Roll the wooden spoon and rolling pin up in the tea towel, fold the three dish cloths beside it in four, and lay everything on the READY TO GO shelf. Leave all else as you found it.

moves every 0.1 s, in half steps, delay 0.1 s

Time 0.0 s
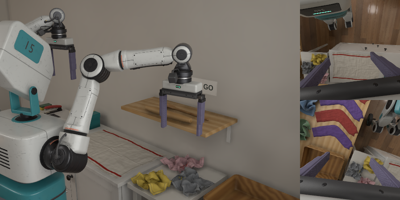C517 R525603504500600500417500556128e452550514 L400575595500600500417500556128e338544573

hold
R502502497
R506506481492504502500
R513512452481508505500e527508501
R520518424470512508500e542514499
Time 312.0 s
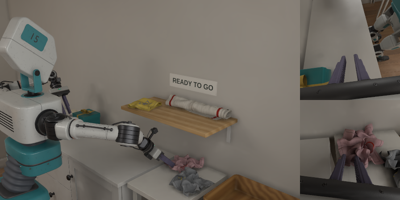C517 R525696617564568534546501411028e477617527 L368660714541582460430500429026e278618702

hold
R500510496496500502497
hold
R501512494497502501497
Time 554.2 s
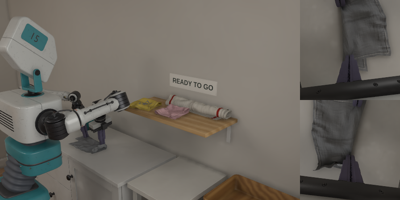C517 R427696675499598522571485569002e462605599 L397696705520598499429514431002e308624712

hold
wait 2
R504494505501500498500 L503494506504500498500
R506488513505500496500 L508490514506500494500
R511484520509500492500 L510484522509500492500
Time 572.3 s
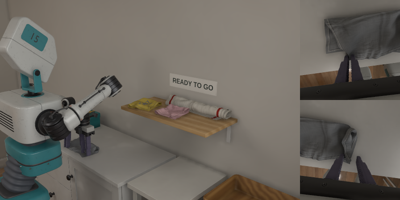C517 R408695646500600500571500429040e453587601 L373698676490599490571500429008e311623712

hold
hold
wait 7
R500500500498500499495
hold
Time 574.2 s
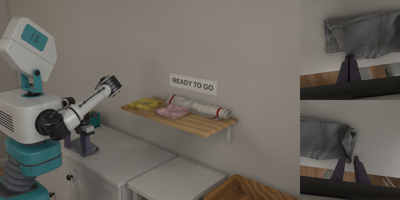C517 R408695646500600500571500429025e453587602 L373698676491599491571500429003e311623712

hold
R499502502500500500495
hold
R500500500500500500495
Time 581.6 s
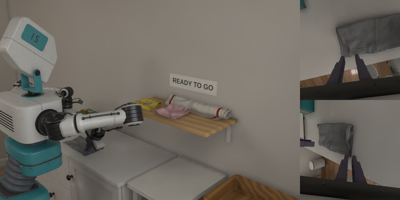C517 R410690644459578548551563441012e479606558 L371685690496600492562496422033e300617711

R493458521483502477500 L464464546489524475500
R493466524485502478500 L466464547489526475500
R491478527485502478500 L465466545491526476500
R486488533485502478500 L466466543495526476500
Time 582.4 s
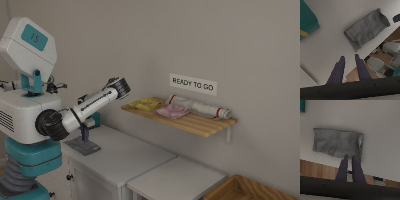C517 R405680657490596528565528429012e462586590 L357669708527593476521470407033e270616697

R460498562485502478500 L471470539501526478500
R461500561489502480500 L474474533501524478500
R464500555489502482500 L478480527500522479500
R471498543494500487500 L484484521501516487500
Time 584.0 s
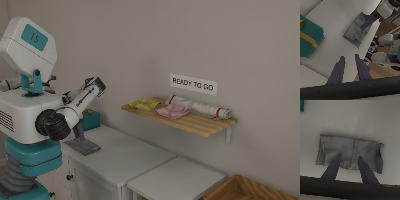C517 R394687678513598512567500426052e432593618 L349660720541585466486470406033e266616693

R510540503
R507532504
R503522502
R502510501
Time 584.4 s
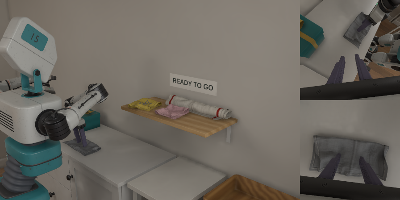C517 R396696678513598511566500425060e434601619 L349660720541585466486470406033e266616693

hold
hold
R500500500
R500504500
R500506500
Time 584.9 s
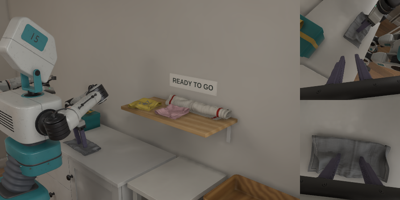C517 R396697679513598511567500425060e434602620 L349660720541585466486470406033e266616693

R500508500
R500508500
hold
hold
hold
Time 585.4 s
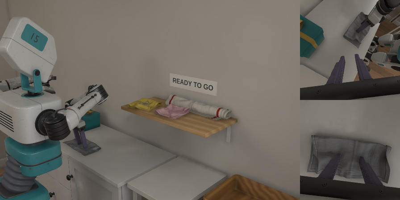C517 R396698679513598512567500425060e434602620 L349660720541585466486470406033e266616693

R500506500500500500497
R500504500
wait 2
R500506500500500500497
hold
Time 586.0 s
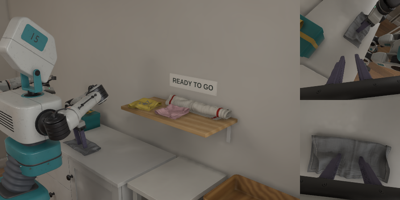C517 R396698679513598512567500425057e434602620 L349660720541585466486470406033e266616693

R500506500499500502497
hold
R501504498500500500497
hold
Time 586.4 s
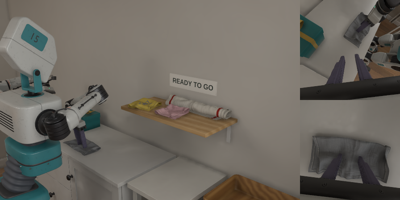C517 R396698679513599511567500425052e434602620 L349660720541585466486470406033e266616693

R500506500500500500497
hold
R500506500500500500497
hold
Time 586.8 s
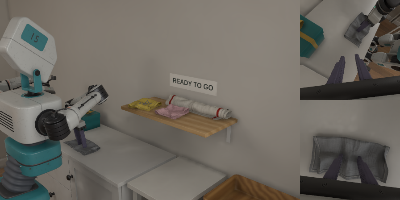C517 R396698679513598512567500425046e434602620 L349660720541585466486470406033e266616693

R501504498500500500497
hold
R500506500500500500497
hold
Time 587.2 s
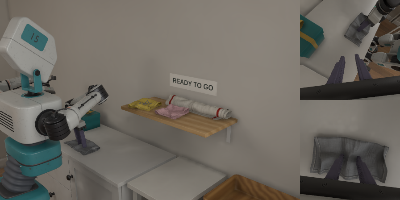C517 R396698679513598512567500425041e434602620 L349660720541585466486470406033e266616693

R500506500500500500497
hold
R501506498500500500497
hold
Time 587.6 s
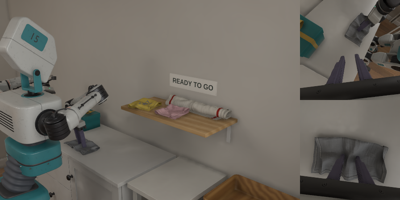C517 R396698679513598512567500425035e434602620 L349660720541585466486470406033e266616693

R500506500500500500497
hold
R498506499499500502497
hold
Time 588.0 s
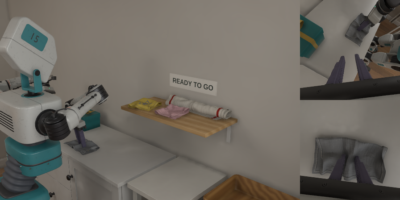C517 R396698679513598512567500425030e434602620 L349660720541585466486470406033e266616693

R501506498500500500497
hold
R501506498500500500497
hold
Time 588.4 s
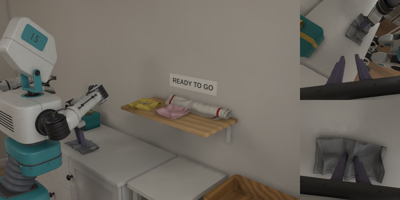C517 R396698679513598512567500426025e434602620 L349660720541585466486470406033e266616693

R498508499500502500497
hold
R498508499500500500497
hold
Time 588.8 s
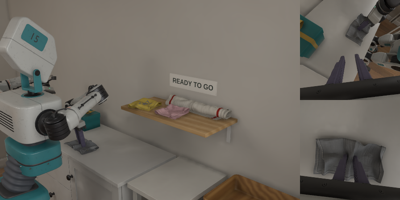C517 R396698679513598512566500425020e434602620 L349660720541585466486470406033e266616693

R500506500499500502497
hold
R501506498500500500497
hold
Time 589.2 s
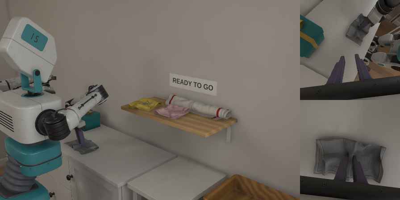C517 R396698679512599512566501425015e434602620 L349660720541585466486470406033e266616693

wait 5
R498508499
hold
hold
R500502500500500500495
R501504498
hold
hold
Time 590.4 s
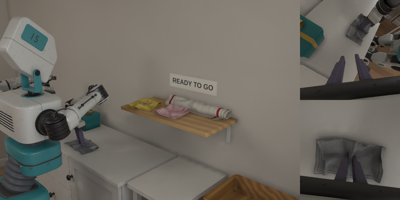C517 R396698679513598512566501425014e434602620 L349660720541585466486470406033e266616693

hold
hold
R500504500497498501496
R500504500497498501504
R498504499500500500500
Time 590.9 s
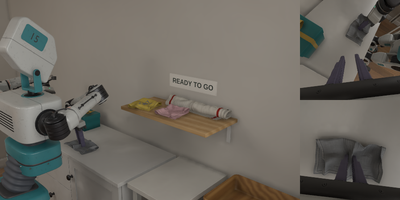C517 R396698679512599511567500425013e434602620 L349660720541585466486470406033e266616693

hold
hold
R501504498500500500490
hold
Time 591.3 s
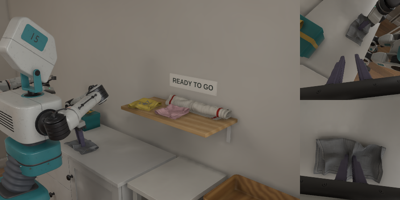C517 R396698679513598512566500425012e434602620 L349660720541585466486470406033e266616693

R501504498500500500494
R500504500498500499494
R500504500498500499494
hold
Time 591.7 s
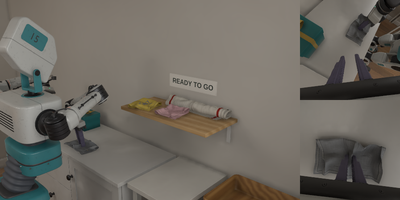C517 R396698679513598512566500425012e434602620 L349660720541585466486470406033e266616693

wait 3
R501500498500500500512
R501498498
R500498500
hold
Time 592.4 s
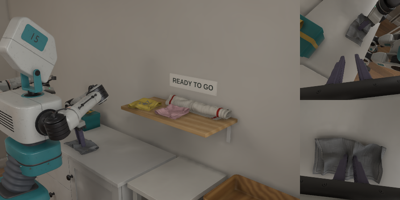C517 R396698679513598512566500425024e434602620 L349660720541585466486470406033e266616693

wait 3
R500500500500500500490
R500500500500500500490
R500500500500500500490
hold
hold
R500500500500500500493
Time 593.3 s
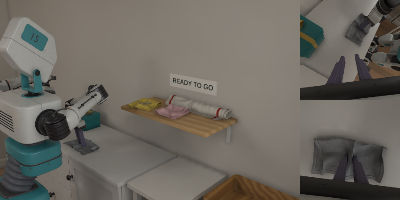C517 R396698679513598512566500425014e434602620 L349660720541585466486470406033e266616693

R500500500500500500493
R500500500500500500493
hold
R500500500500500500494
R500500500500500500494
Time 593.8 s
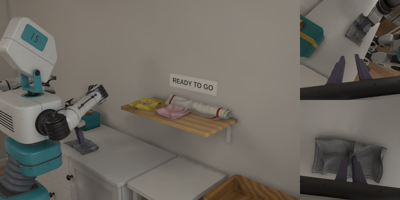C517 R396698679513598512566500425012e434602620 L349660720541585466486470406033e266616693

R500500500500500500494
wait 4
R500490500
R501480498
R501468498
R501460498
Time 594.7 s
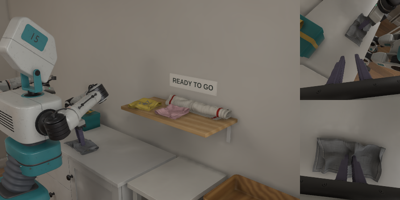C517 R396695679513598512566500425012e434601619 L349660720541585466486470406033e266616693

R501464498
R500474500
R502488501
R502496501
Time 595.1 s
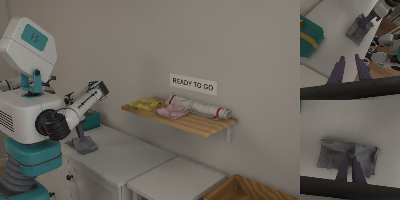C517 R396688678513598512566500425012e435597618 L349660720541585466486470406033e266616693

hold
hold
R502506501
R502512504
R503520506
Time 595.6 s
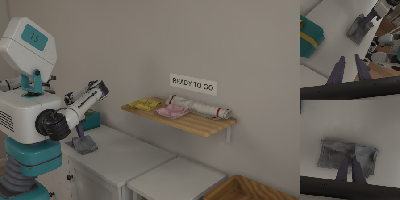C517 R397688678513598512566500425012e435597618 L349660720541585466486470406033e266616693

R503526506
R505528507
R505524507502500501500
R503520506
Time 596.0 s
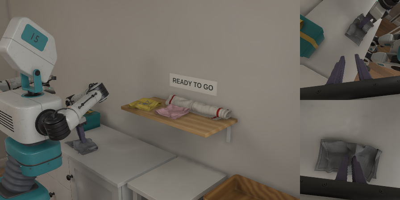C517 R398693680513598511566500425012e435600619 L349660720541585466486470406033e266616693

R502516504
R501508503
hold
hold
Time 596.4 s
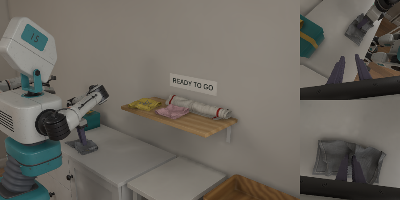C517 R398696681513598512566501425012e435602619 L349660720541585466486470406033e266616693

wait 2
R499500502499500502531
hold
R499500502
R496500502
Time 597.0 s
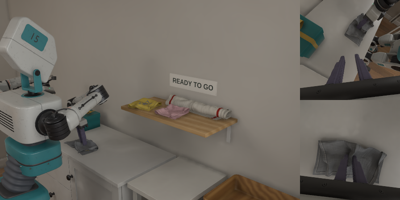C517 R398696681512599512566501425025e435603619 L349660720541585466486470406033e266616693

R496500502498500499500
R496500502
hold
R499498502e505508499
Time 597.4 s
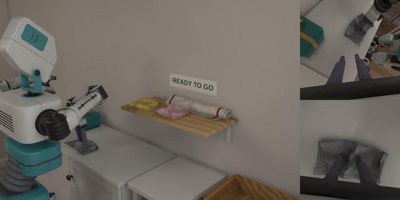C517 R397696682512599511566500425043e433603620 L349660720541585466486470406033e266616693

hold
hold
hold
R500502500
R500504500
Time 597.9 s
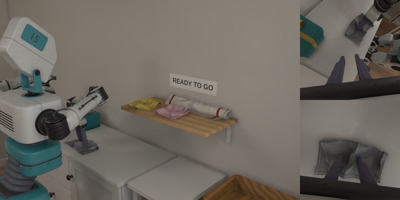C517 R397696682512599511566500425043e434604620 L349660720541585466486470406033e266616693

R500508500
R500508500
R500508500
R500508500
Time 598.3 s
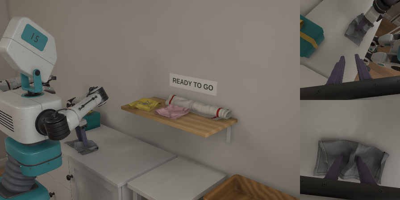C517 R397698682512599511566500425043e434605620 L349660720541585466486470406033e266616693

R500508500
hold
hold
R498506499500500500497
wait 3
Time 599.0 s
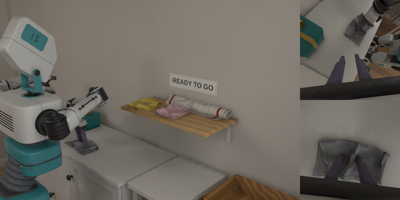C517 R397698682513599511566500425042e434605620 L349660720541585466486470406033e266616693

R500506500500500500497
hold
R501506498500500500497
hold
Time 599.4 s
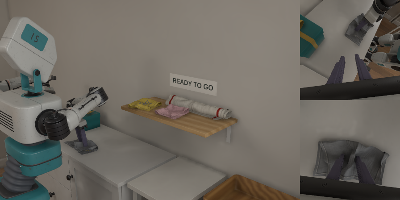C517 R397698682513599511566500425037e434605620 L349660720541585466486470406033e266616693

R500506500500500500497
hold
R500506500500500500497
hold
